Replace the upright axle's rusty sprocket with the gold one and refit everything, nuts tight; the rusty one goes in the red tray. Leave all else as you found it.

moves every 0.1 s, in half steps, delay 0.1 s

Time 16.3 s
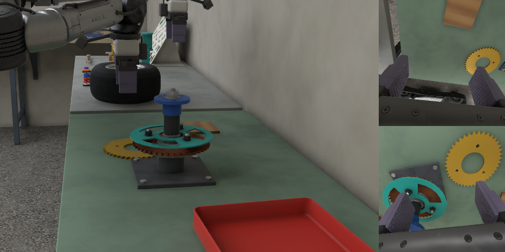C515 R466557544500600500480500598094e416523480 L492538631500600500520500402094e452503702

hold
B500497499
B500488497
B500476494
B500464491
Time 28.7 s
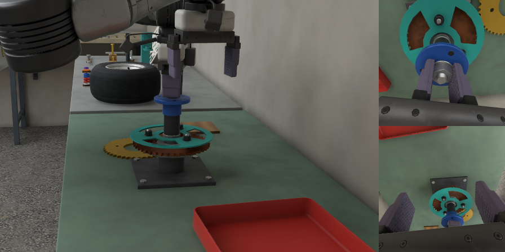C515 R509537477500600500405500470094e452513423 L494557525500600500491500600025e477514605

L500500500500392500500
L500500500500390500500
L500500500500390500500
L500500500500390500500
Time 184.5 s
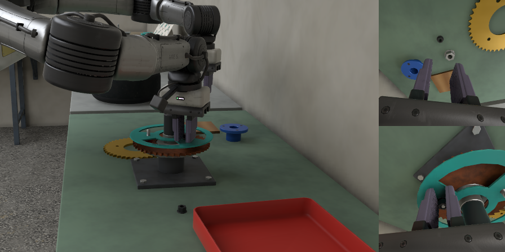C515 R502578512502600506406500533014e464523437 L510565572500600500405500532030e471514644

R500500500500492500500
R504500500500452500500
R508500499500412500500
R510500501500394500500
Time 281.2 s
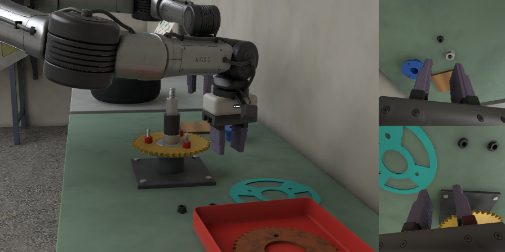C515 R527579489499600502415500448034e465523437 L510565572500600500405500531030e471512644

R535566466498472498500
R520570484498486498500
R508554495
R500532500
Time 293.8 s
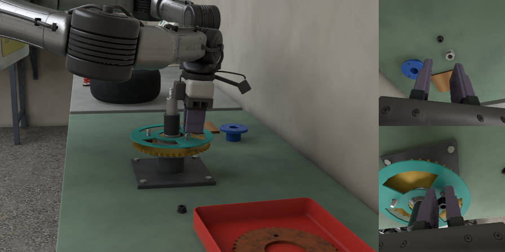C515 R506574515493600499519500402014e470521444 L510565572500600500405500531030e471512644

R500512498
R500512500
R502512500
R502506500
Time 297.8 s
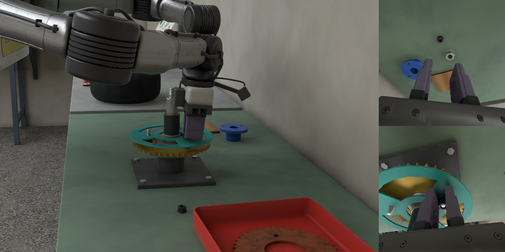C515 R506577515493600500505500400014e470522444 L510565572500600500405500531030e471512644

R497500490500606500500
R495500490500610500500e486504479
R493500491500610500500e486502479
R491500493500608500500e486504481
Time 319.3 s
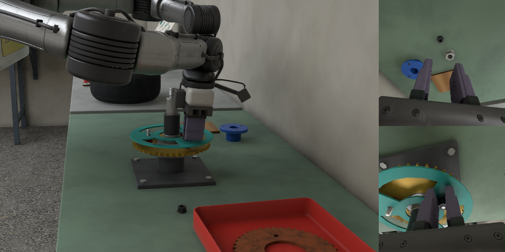C515 R506578515493600498519500402014e470522445 L510565572500600500405500531030e471512644

hold
R500500496500546500500
R499500490500592500500e488502481
R497500488500608498500e486504479
R495500490500608500500e486508481
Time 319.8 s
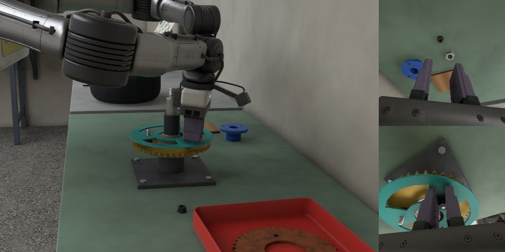C515 R505578514493600502465500406014e468523442 L510565572500600500405500531030e471512644

R493500491500610500500e486506481
R491500493500610500500e486504481
R489500495500608500500
R490500497500608500500
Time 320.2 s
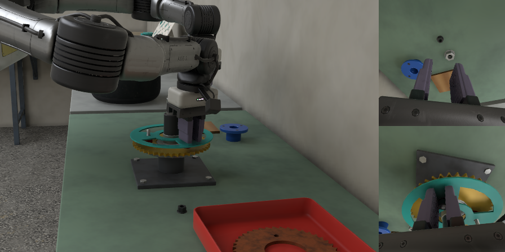C515 R504578512497600506407500463014e465524438 L510565572500600500405500531030e471512644

R488500499500610500500
R488500501500604500510
R492500501500564500509
R498500500500522500500
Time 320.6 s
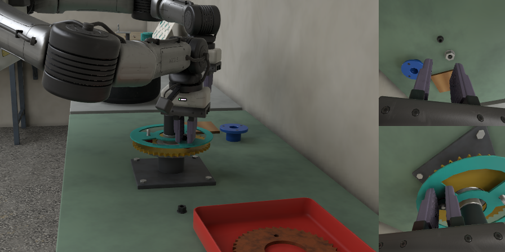C515 R502578512502600506405500531014e463527437 L510565572500600500405500531030e471512644

hold
hold
hold
R500500500500492500500
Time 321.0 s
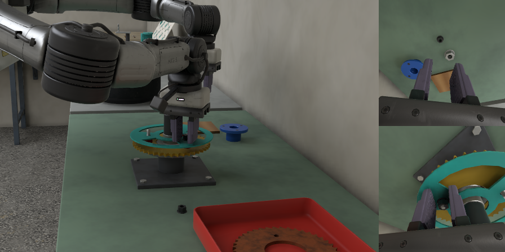C515 R502578512502600506405500532023e463527437 L510565572500600500405500531030e471512644

R504500500500452500500e504488502
R508500499500412500500
R512498501500394500500
R512500503500390500500
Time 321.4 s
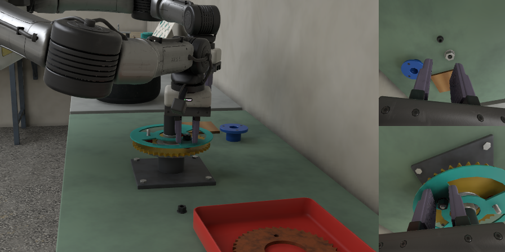C515 R503578512498600507403500478023e465525438 L510565572500600500405500531030e471512644

R511500505500390500500
R507500507500390500500e516488518
R507500509500390500500e516486518
R505500510500390500500e516488520
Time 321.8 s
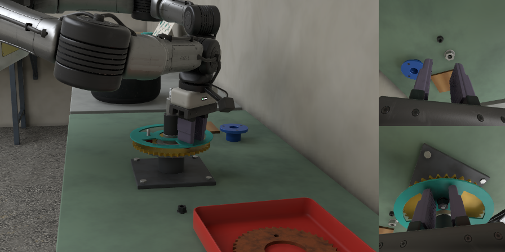C515 R505578513494600503452500413023e468522441 L510565572500600500405500531030e471512644

R503500510500390500500
R501500510500398500484
R499500508500436500500
R500500502500478500500
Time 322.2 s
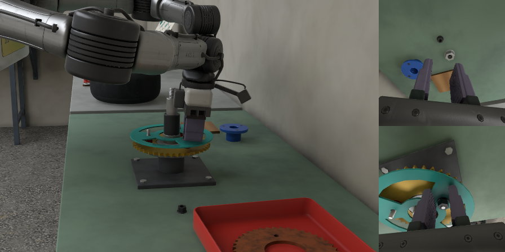C515 R505578516493600499518500402021e470521445 L510565572500600500405500531030e471512644

hold
hold
hold
R500500500500508500500
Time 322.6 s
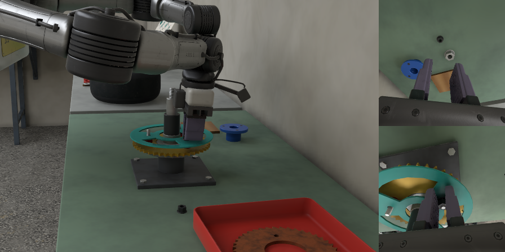C515 R506578515493600498520500402014e470521445 L510565572500600500405500531030e471512644

R500500496500546500500
R499500490500588500500
R497500488500606500500
R495500490500610500500e486502479
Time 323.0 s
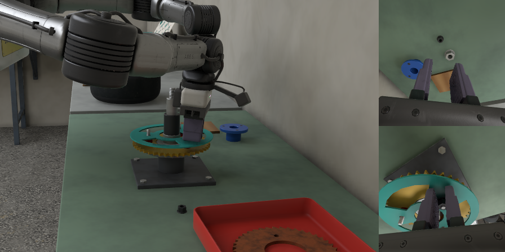C515 R505578514493600502465500406014e468523442 L510565572500600500405500531030e471512644

R493500491500610500500e486500479
R491500493500608500500e486504481
R489500495500610500500
R490500497500610500500
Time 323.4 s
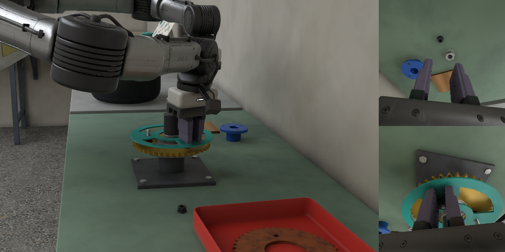C515 R504578512497600507407500464014e465524438 L510565572500600500405500531030e471512644

R488500499500608500500
R490500501500602500510
R492500501500564500509
hold
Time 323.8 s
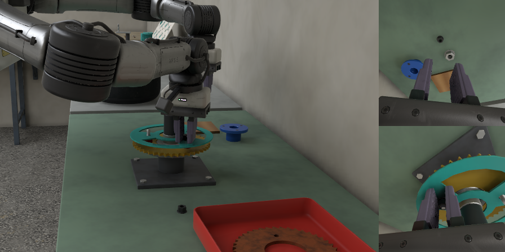C515 R502578512502600507405500531014e463527437 L510565572500600500405500531030e471512644

hold
hold
R500500500500500500500
R502500500500492500500
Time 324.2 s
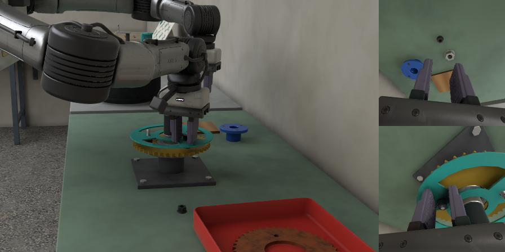C515 R501578512502600507405500532023e463527436 L510565572500600500405500531030e471512644

R506500499500454500500e504488502
R510500499500412500500
R512500501500394500500
R510500503500390500500
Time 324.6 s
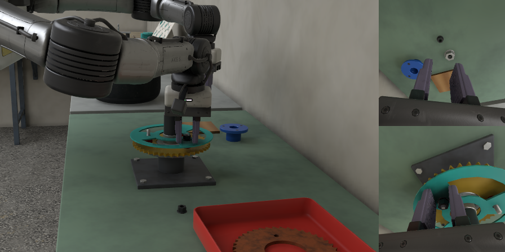C515 R503578512498600507403500478023e465525438 L510565572500600500405500531030e471512644

R509500505500390500500
R509500507500390500500e516488518
R507500509500390500500e518486522
R505498510500390500500
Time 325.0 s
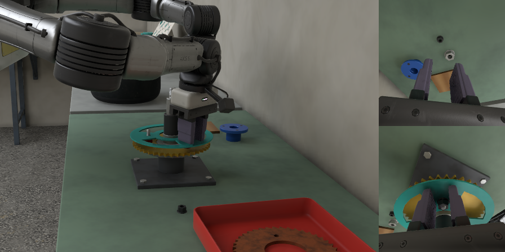C515 R505578513493600504452500412023e468522442 L510565572500600500405500531030e471512644

R503500510500390498500
R501500510500398498484
R499500508500436500500
hold
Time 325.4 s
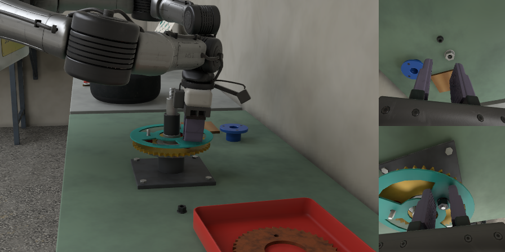C515 R506578516493600499518500402018e470522445 L510565572500600500405500531030e471512644

hold
R500500500500500500500
hold
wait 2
R500500496500548500500
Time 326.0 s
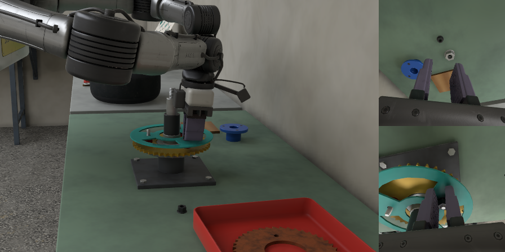C515 R506578515493600498520500402014e470522445 L510565572500600500405500531030e471512644

R499500490500594500500e490502485
R497500488500608500500e488500481
R495500490500608500500
R493500491500610500500
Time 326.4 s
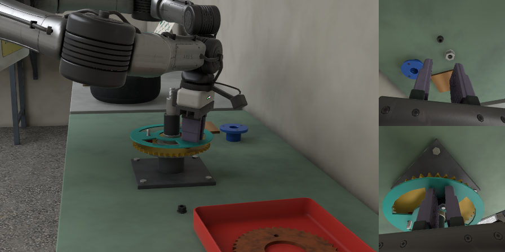C515 R505578513494600504447500415014e468523441 L510565572500600500405500531030e471512644

R491500493500610500500
R489500495500610500500
R490500497500610500500e488504485
R488500499500610500500e491502489
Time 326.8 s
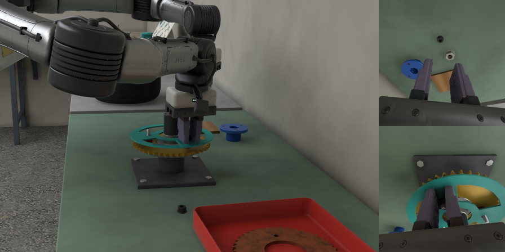C515 R503578512499600507401500484014e465525438 L510565572500600500405500531030e471512644

R490500501500602500510e491508491
R492500501500564500509e496506496
hold
hold
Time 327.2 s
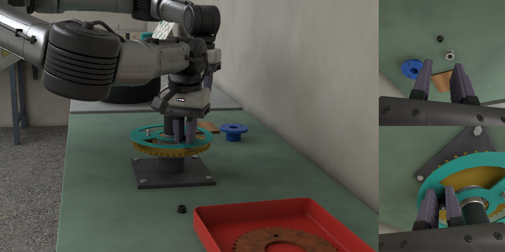C515 R502578512502600506405500532022e464526437 L510565572500600500405500531030e471512644

hold
hold
R502500500500492500500
R506500499500454500500
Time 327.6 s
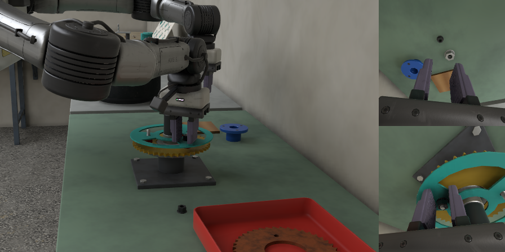C515 R502578512502600507405500530023e464526437 L510565572500600500405500531030e471512644

R510500499500412500500
R510500501500394500500
R510500503500390500500
R511500505500390500500e514488515
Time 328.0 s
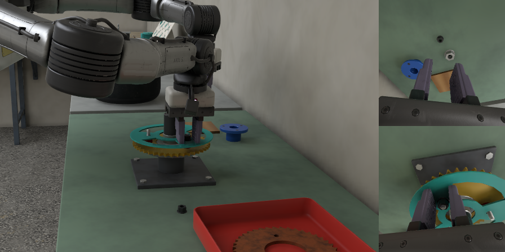C515 R504578512497600506409500458023e465525438 L510565572500600500405500531030e471512644

R509500507500390500500e516486518
R507498509500390500500e516490520
R505500510500390500500e514492519
R503500510500390500500e514492519
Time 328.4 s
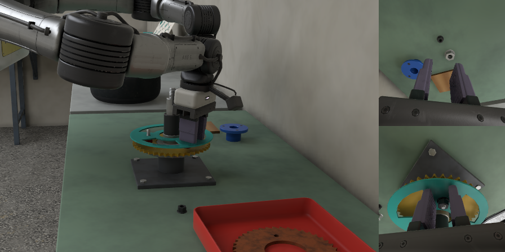C515 R505578514493600502471500404023e469522443 L510565572500600500405500531030e471512644

R501500510500398500484e512494517
R499500508500436500500e507494509
R500500502500478500500
hold
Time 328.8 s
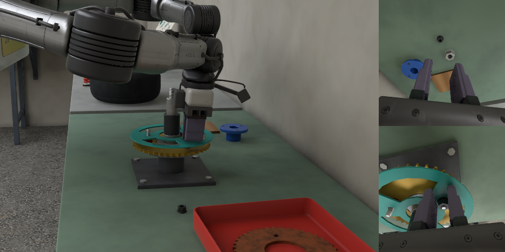C515 R505578515493600498520500402015e470521445 L510565572500600500405500531030e471512644

R500500500
hold
R500500500500508500500
R500500496500546500500
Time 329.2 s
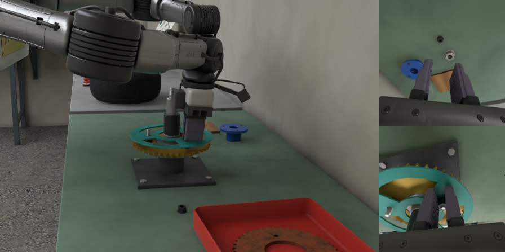C515 R505578515493600498517500402014e470521445 L510565572500600500405500531030e471512644

R499500490500588500500
R497500488500606500500
R495500490500608500500
R493500491500610500500e486502479
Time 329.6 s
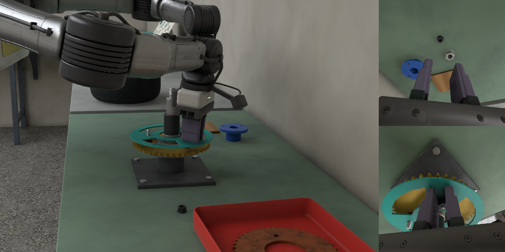C515 R505578513494600504446500416014e467523441 L510565572500600500405500531030e471512644

R491500493500610500500
R489500495500610500500
R489500495500610500500
R488500499500608500500
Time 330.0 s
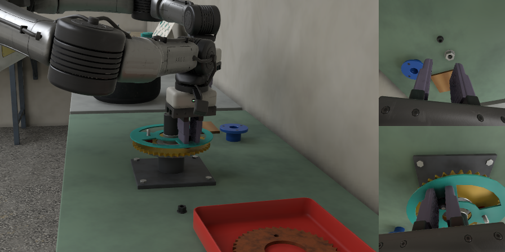C515 R503578512499600507401500484014e464525437 L510565572500600500405500531030e471512644

R490500499500602500510e493502493
R492500501500564500509e498496496
R498500500500522500500e498500496
hold
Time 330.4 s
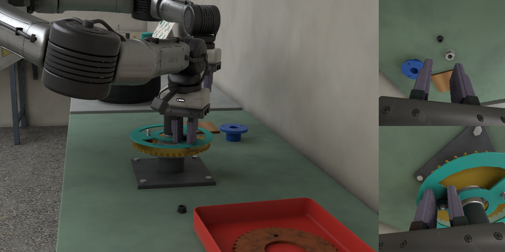C515 R502578512502600507405500532024e463525436 L510565572500600500405500531030e471512644

R500500500500492500500
R504500500500460500500
R508500499500426500500
R510500499500412500500
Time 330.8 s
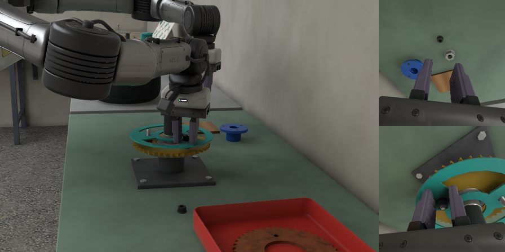C515 R502578512500600507400500503023e464525437 L510565572500600500405500531030e471512644

R508500501500410500500
R508500503500408500500
R509500505500414500484e514488515
R504500504500448500500
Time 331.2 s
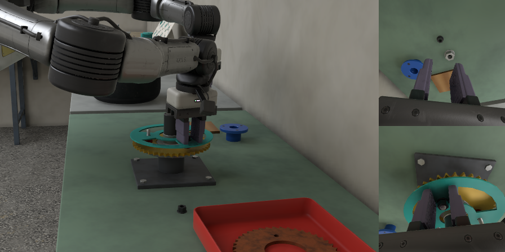C515 R504579512495600506420500440023e466524439 L510565572500600500405500531030e471512644

R502498500500482500500
hold
R500500500
hold
